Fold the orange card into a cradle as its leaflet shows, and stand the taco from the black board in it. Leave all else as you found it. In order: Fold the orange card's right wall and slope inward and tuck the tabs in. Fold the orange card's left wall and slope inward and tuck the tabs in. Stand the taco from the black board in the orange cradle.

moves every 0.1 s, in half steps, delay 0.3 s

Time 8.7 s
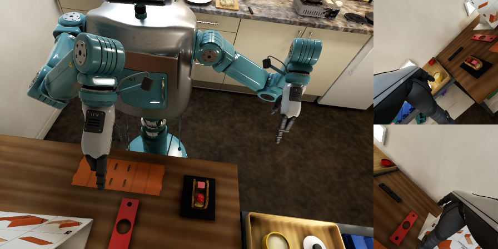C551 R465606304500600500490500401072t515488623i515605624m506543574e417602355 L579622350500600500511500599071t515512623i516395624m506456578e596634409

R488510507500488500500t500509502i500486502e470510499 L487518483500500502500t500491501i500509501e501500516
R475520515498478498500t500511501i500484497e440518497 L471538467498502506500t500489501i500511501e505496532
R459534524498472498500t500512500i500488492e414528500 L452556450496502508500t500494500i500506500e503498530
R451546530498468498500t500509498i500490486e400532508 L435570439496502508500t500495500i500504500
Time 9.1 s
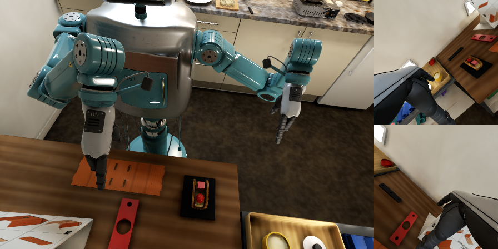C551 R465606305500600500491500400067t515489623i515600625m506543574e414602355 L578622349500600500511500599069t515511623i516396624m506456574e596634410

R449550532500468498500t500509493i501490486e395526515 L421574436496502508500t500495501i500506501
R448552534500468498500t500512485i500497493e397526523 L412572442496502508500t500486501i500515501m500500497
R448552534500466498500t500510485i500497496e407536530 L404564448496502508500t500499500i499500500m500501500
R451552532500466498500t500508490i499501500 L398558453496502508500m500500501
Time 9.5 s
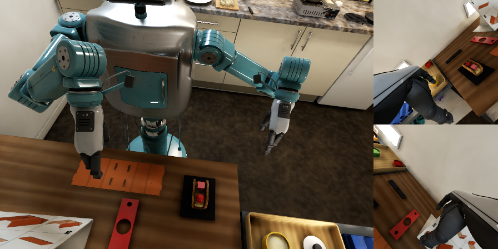C551 R457613310501600498512498401043t515504624i515581614m506543574e395608356 L567635339495600498512502599054t515501624i516406625m506456574e596634413

R451554530500468498500t499504502i501493497m500500499 L392552461494500510500e496484448
R451556530498468498500t500499500i500499499m500501500 L385546469494500510500e481514437
R453556530498468498500t500500499 L381536477496502510500e457548426
R453556528500468498500t501512493i501492497m500500498e444550554 L377530483496502510500e433572423
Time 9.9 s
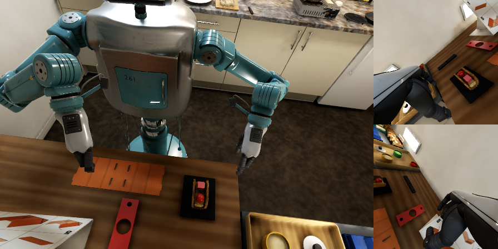C551 R446624316503600498535497406029t516516608i516578609m506543574e377617364 L547648328490599497513505599049t516497625i515409626m506457574e597630405

R455558526500468498500t500499497i500499500m500499500e449548558 L374522488496502508500
R455560528498468498500t500500499i500499500e449540562 L372518496496502508500
R455560528498466498500t500496500i499504501m500500501 L374514502496502508500
R457560528498466498500 L374514504496502508500
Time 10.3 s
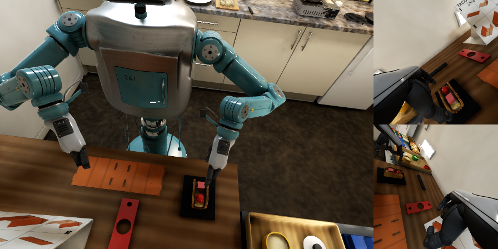C551 R436636323504600497556495417020t516522607i517571606m506544573e364627375 L522656324483598494513508599051t516498625i515408625m506456574e585642390

R459560526498468500500 L376516504496502508500
R461564524498468500500 L376522504496502510500
R461566522500468498500 L378528507496502510500
R463568520500468498500 L384540507498502508500e404540500
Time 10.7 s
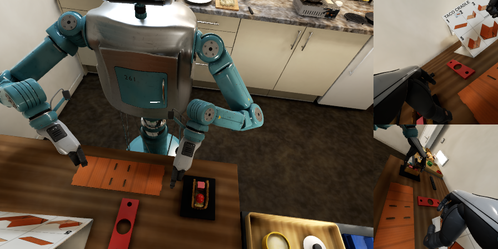C551 R427649328507600497574493433025t516519606i516574607m506543574e355633388 L496659324478597492514512598051t515498625i515408625m506456574e564654378

R467568521498468498500 L392556505498502508500
R471570519498466500500 L408570504498502508500
R475572515498466500500 L444568504496502506500
R479572511498468498500 L476558501498502506500
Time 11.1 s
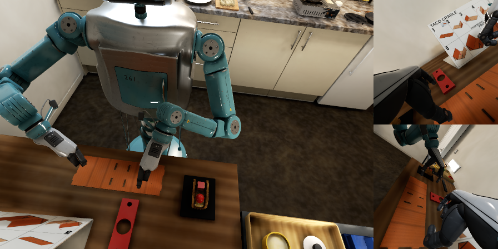C551 R420663333508600498587492452025t516519606i516575607m506543574e350636398 L470666325472596490514514598051t515498625i515408625m506456574e544662377

R488564509498468498500 L494550500
R494552506498468498500 L500544500
R496536502498474500500 L502534500
R498524500498482500500 L502536502
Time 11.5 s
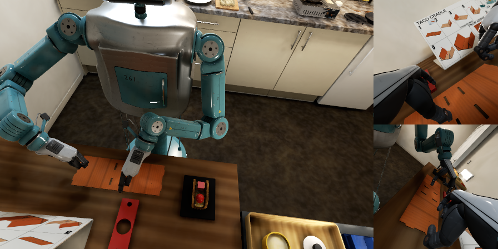C551 R415678336510599499596490473025t516519606i516575607m506543574e351639401 L459679326468594489515517597051t515498625i515408625m506456574e541666383

R498512498 L502536502
Lt498500500
L500536502496498498500
Lt497501500
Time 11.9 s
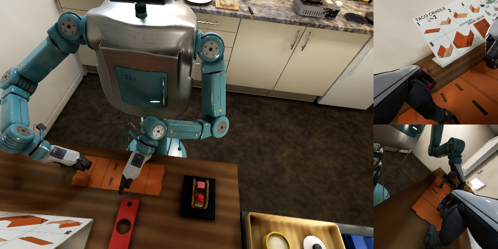C551 R414684337511599499599489490025t516519606i516575607m506543574e353641400 L459681325467594490515516598051t517499624i515408625m506456574e541666383

hold
Lt496501500
hold
R498502494
hold
Lt495502501
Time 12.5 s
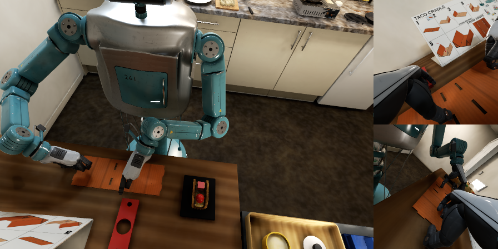C551 R414684337511599499599489490025t516519606i516575607m506543574e353642400 L459681326467594491516515598051t517498624i515408625m506456574e541666383

hold
hold
L502534502
R504508498 L502532502
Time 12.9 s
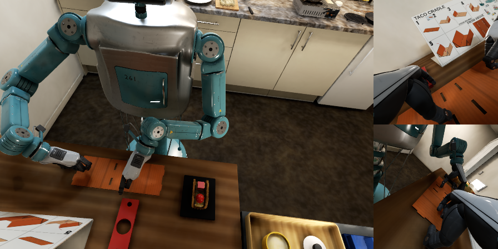C551 R414685337511599499599489490025t516519606i516575607m506543574e353642399 L459681326467594491516515598051t516498625i515408625m506456574e541666383

R510518496 L502528500
R514520497 Lt494503499
R516514497 L502526502
R516506497
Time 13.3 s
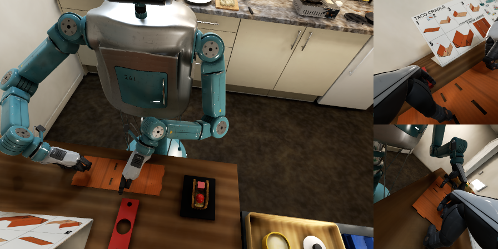C551 R415686337511599499599489490025t516519606i516575607m506543574e354642399 L459681326467594491515515598050t516498625i515408625m506456574e541666383

R518504499 Lt494503499
R514504499500498500500 Lt494503498
R508502498502498502500
R508498498503500512500
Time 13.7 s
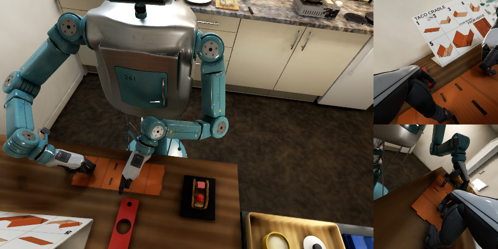C551 R418687336511599499599489490025t516519606i516575607m506543574e356644398 L459681326467594490515515598051t516498625i515408625m506456574e541666383

R510492498503500524500 L504526500
R510486498503500532500
R514482499502500536500t501502499
R518480497503500530500t501503499 Lt495502500
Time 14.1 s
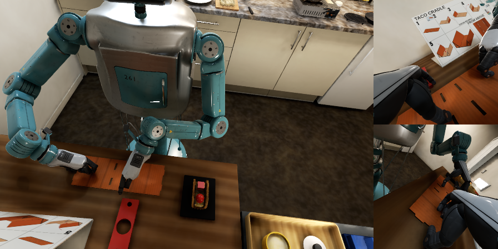C551 R418687336504600500599496490027t516517607i516575607m506543574e356643395 L459681326467594490515515598052t515499623i515408625m506456574e541666383

R520478497503500522500
R526476499501498512500t500504498
R534474498t500505497
R540478498
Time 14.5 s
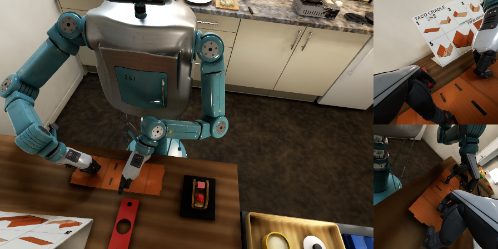C551 R419684336482598502598518490028t517516608i516575607m506543574e360639388 L459681326468594490515515598052t515499623i515408625m506456574e541666383

R544484496t499507496 Lt497502501
R544490496502500500500t500506497 Lt497501501
R544498496t499505498
R542508496 Lt497501500
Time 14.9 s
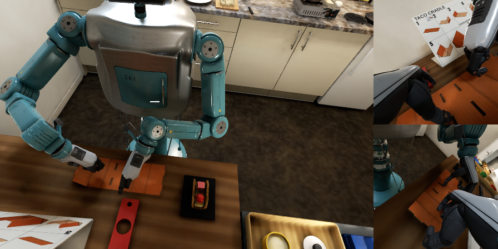C551 R423679335478598501597522491028t517516607i516575607m506543574e362638384 L459681326468594490515515598052t514499623i515408625m506456574e541666383

R536510496
R522510497t501499501
R508506498t501498501 Lt497502500
Rt500497501
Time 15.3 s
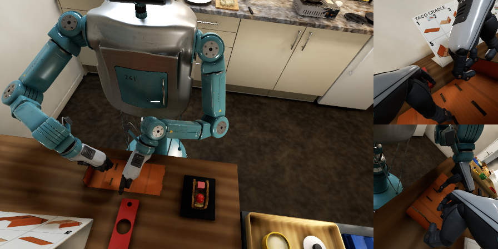C551 R433676335478597502597523491021t516523604i516575607m506543574e369639379 L459681326468594490515515598051t515498625i515408625m506456574e541666383

Rt500497501
Rt500497502
Lt497502499
Rt501497501
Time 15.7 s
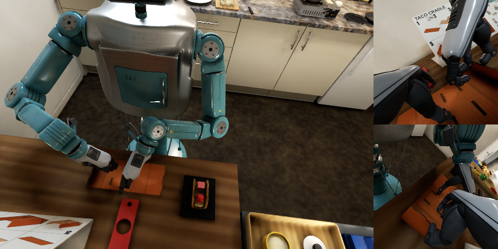C551 R435676334478597502597522491023t516521605i516575607m506543574e370639378 L459681326468594490515515598051t515499625i515408625m506456574e541666383

Rt500498501
R496508500500500498500t500498501
R486496501500500490500
R472484503499500480500
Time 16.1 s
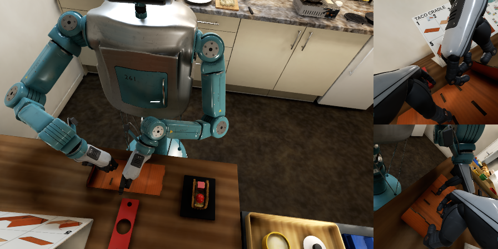C551 R435676334478597502597522491025t516519606i516575607m506543574e370639378 L459681326468594490515515598051t515499624i515408625m506456574e541666383

R452486504497500472500
R436498505497500468500t500501500
R432520505497500468500 Lt497501500
R442538501497500470500
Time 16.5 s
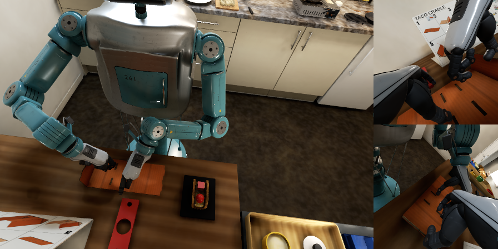C551 R432674335487599501599513491027t516517607i516575607m506543574e363639384 L459681325468594490515515598052t515499624i515408625m506456574e541666383

R468552501499500478500
R496560498
R522548495 Lt497501500
R538528494
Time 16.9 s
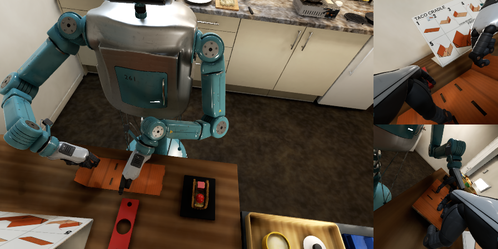C551 R421677336507600499599493491026t516518607i516575607m506543574e356641394 L459681325468594490515515598052t515499624i515408625m506456574e541666383

R544512494 Lt497500500
R542504496
R532500495
R526502497
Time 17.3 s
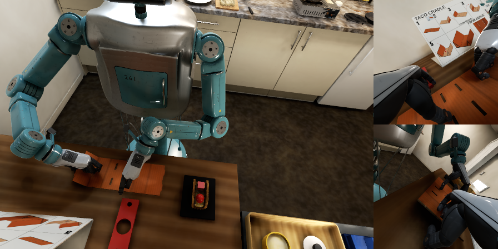C551 R425687336511599499599489491026t516518607i516575607m506543574e360646395 L459681326468594490515515598052t515499624i515408625m506456574e541666383

R514494497
R508484498
R510476498t500501499 Lt498500501
R514472497
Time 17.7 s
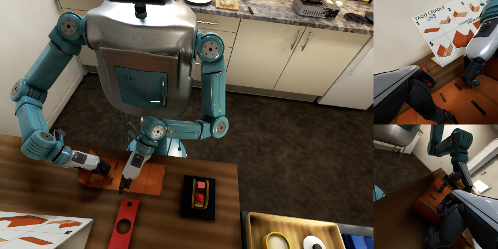C551 R431687335511599499599489490026t516518607i516575607m506543574e362647393 L459681326468594490515515598051t515499624i515408625m506456574e541666383

R520470497500500506500
R526470497501500512500
R534474496503500518500t500502499
R538480496503500520500
